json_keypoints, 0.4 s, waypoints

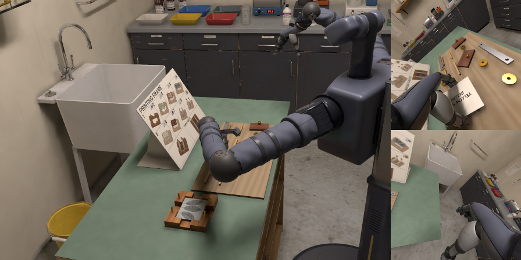R 538 -246 293, 0 0 -100, 100 0 0, 96, tips 15 -12 123, 21 106 124, 4 106 125, -13 107 122, -28 104 102. L 442 283 35, 1 -1 -100, -54 84 -1, 80, tips 15 1 125, 24 -94 125, 6 -94 125, -10 -41 60, -21 -40 54. Base. Camera -607 1228 966, 68 -54 -50, -65 -75 -8
{"right": {"points": [537.8, -246.3, 412.9, 479.6, -246.3, 293.0, 595.6, -246.3, 292.9], "thumb": [14.9, -12.0, 123.1], "index": [21.1, 105.6, 124.2], "middle": [3.9, 106.3, 125.3], "ring": [-12.5, 106.7, 121.6], "little": [-28.1, 104.3, 102.2]}, "left": {"points": [440.3, 284.5, 155.4, 414.7, 325.2, 34.7, 468.5, 241.5, 36.1], "thumb": [15.0, 0.5, 124.5], "index": [23.9, -93.7, 125.3], "middle": [5.9, -94.3, 125.4], "ring": [-9.5, -40.7, 59.7], "little": [-21.5, -39.9, 54.1]}, "base": [0.0, 0.0, 0.000]}

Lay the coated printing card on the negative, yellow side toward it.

{"right": {"points": [537.6, -246.7, 413.0, 479.5, -246.7, 293.0, 595.5, -246.6, 293.0]}, "left": {"points": [426.8, 306.9, 190.2, 401.1, 338.3, 69.7, 455.5, 273.6, 70.8], "thumb": [15.2, -6.2, 125.3], "index": [23.6, -90.5, 126.1], "middle": [5.9, -91.3, 125.4], "ring": [-9.5, -40.9, 59.3], "little": [-21.3, -40.1, 53.7]}}
